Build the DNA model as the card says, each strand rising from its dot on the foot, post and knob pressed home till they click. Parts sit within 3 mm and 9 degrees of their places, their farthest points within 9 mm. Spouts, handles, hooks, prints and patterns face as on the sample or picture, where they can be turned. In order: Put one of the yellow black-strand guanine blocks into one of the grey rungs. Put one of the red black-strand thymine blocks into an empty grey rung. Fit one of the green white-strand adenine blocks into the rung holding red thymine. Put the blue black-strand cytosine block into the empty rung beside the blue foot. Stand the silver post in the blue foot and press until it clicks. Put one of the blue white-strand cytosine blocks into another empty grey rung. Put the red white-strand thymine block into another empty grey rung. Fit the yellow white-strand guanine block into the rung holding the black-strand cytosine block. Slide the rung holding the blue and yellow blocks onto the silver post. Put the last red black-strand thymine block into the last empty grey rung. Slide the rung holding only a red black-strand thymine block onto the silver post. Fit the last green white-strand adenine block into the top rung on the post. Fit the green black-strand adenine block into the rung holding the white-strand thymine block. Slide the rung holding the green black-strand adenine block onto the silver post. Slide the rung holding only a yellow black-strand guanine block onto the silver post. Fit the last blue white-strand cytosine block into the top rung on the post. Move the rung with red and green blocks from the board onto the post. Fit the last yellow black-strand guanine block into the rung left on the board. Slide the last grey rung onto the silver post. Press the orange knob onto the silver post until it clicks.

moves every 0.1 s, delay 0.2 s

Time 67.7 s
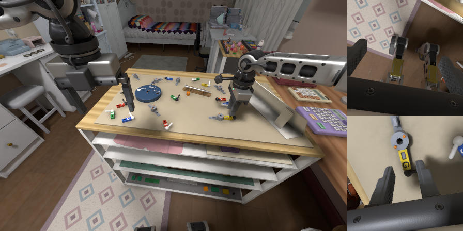C544 R562591352501600500510499599033e601524292 L458552309500600500600500508110e394508277 E496544

hold
hold
B500500503
B500500511
R500500500 B500500523
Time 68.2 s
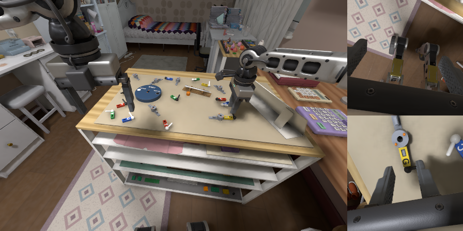C544 R562589352501600500510500599033e601523292 L458552309500600500600500508110e393507277 E496544

R499500500 B500500535
L499500500 B500500546
R499500501 B500500556
B500500564
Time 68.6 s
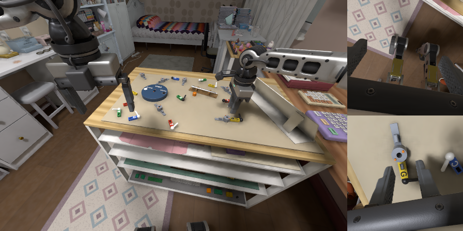C544 R562589352501600500510500599033e599523294 L457552309500600500600500508110e392508275 E496544

R499500500 L499500499 B500500569
B500500573
B500500576
B500500576
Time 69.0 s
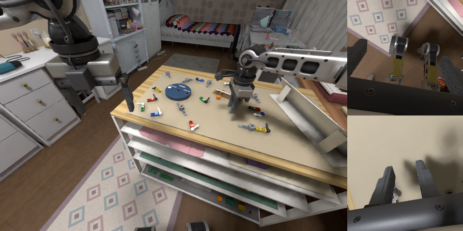C544 R562590352501600500510500599033e598524295 L457552309500600500600500508110e391508274 E496544

B500500573
B500500569
B500500563
B500500556
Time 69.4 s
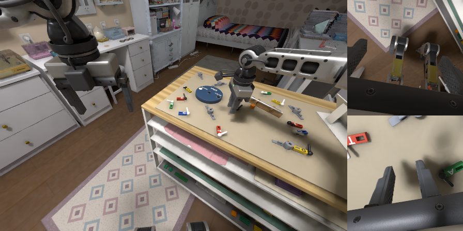C544 R562590352501600500510500599033e599524295 L457552309500600500600500508110e392508274 E496544

B500500547
B500500536
R501500500 L501500501 B500500524
B500500512
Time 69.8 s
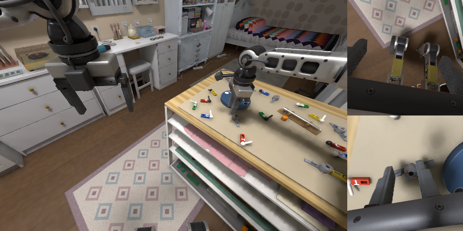C544 R562590352501600500510500599033e600524294 L457552309500600500600500508110e393508276 E496544

R502500499 B504500503
L501500500 B515500499
B529500500
B542500501
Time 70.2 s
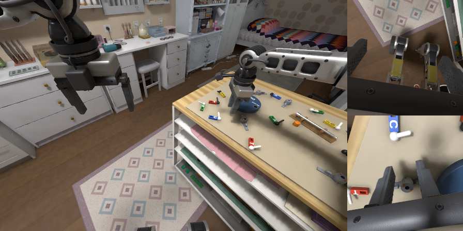C544 R562589352501600501510499599033e601524294 L457552309500600500600500508110e393508279 E496544

B552500501
B557500500
B559500500
B556500500
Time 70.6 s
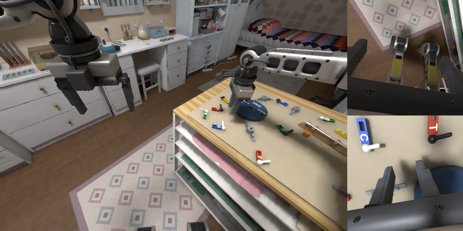C544 R562589352501600501510499599033e601524296 L458552309500600500600500508110e393508281 E496544

B550500501
L500500499 B541500501
B528500500
B514500500
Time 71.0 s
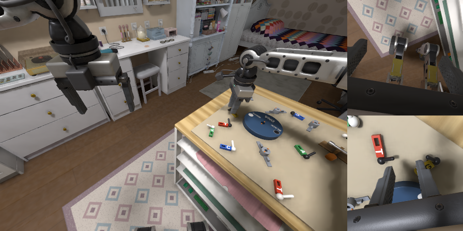C544 R562590352501600500510500599033e601523294 L458552309500600500600500508110e393507279 E496544

hold
hold
hold
R500500501
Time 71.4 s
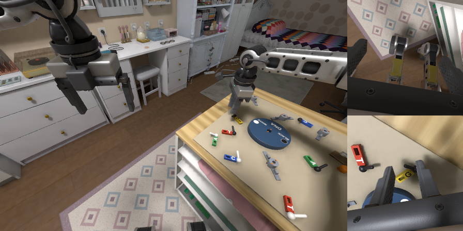C544 R562589352501600500510500599033e601524292 L458552309500600500600500508110e394508277 E496544

hold
hold
hold
E490499
E465496
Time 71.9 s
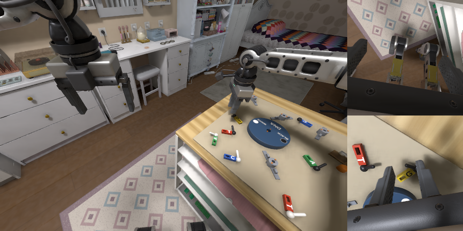C544 R562589352501600500510500599033e601523292 L458552309500600500600500508110e394508277 E496544

E433493
E408491
E402491
E417492
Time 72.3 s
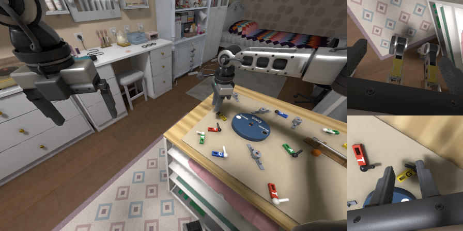C543 R532590363501600501487500599033e583524314 L440553297500600500595500530110e385508252 E482543

E448495
hold
hold
hold
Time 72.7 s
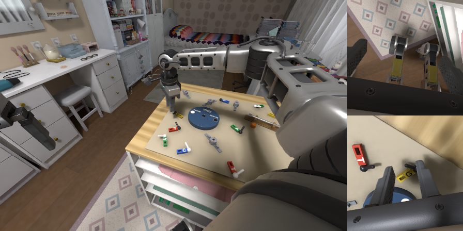C541 R493591366501600501460500592033e556525333 L423553277500600500583500556110e383509218 E466541

hold
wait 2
R509500498500501501500
R521500495499503501500
R535500492499505502500
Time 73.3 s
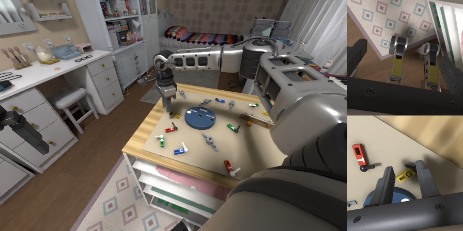C541 R492591366501600501459499591033e557525334 L422553277500600500582500557110e383509217 E465541

R546501489499506503500
R555501486499507503500
R559500485498507503500
R560500485498508504500
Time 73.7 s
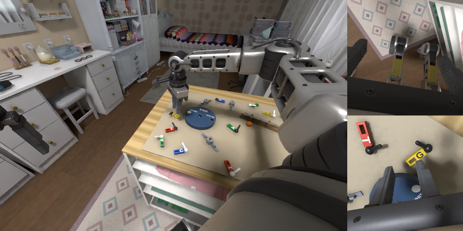C541 R509591362497600500466499594033e577526327 L422553277500600500582500557110e383509217 E466541

R560501485499508504500
R561501485499508503500
R561501486498508503500
R560501486498508503500
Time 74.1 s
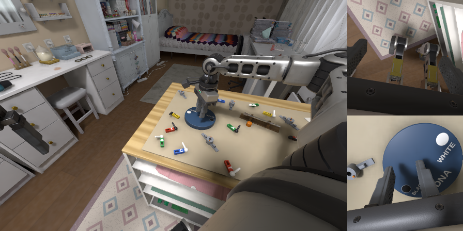C541 R535591355491600499478499597033e600529309 L422553277500600500582500557110e383509217 E466541

R560501485499508503500e529509450
R561500485499508504500e524511450
R560501486499507504500e518511453
R560501486500507503500
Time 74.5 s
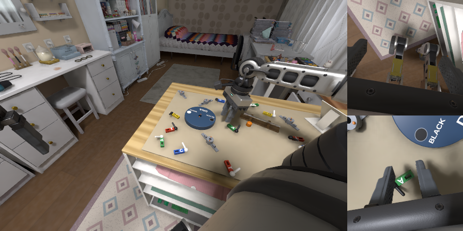C541 R562591349485599499490500599033e613533288 L422553277500600500582500557110e383509217 E466541

R560501486500508503500
R561501486500508503500
R561500486500508504500e503507473
R561500486500508504500e501508477
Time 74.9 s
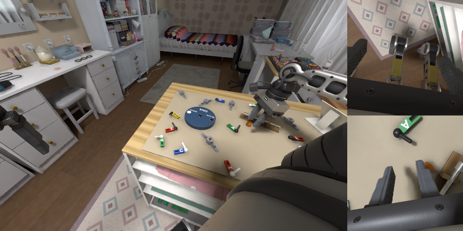C541 R589592342479598501502499600033e617535270 L422553277500600500582500557110e383509217 E466541

R559501486500508503500
R556501487500507503500
R550500489500506503500
R538500492500505502500
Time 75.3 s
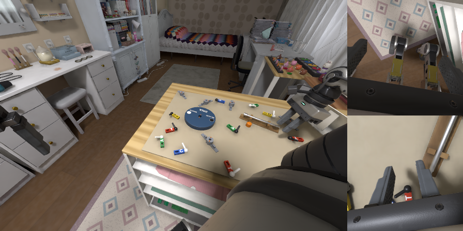C541 R615592336474596504514500599033e618538263 L422554277500600500582500557110e383509217 E466541

R525501494500503500500e500502501
R512500497500502500500
hold
R500500501
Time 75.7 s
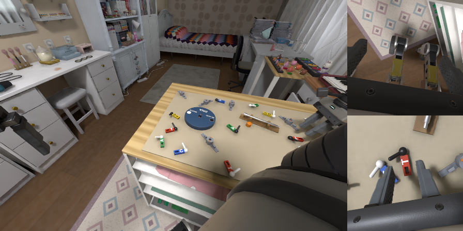C541 R630592332471595506520500598033e618538263 L422553277500600500582500557110e383509217 E466541

hold
R500501500
R498505499
R497509499500500499500
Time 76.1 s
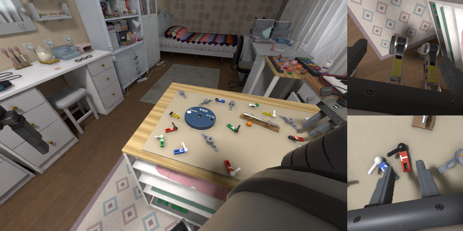C541 R631592332471595506521500598033e618537263 L422553277500600500582500557110e383509217 E466541

R498510500
R499511500
R500516500
R500520500
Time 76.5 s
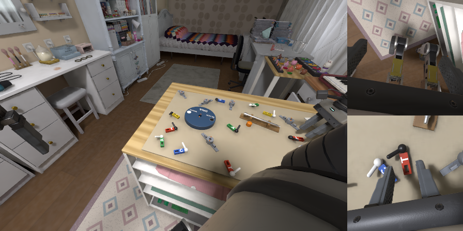C541 R630595332472596506520500598033e618538263 L422553277500600500582500557110e383509217 E466541

R500518500
R500513500
R500507500
hold
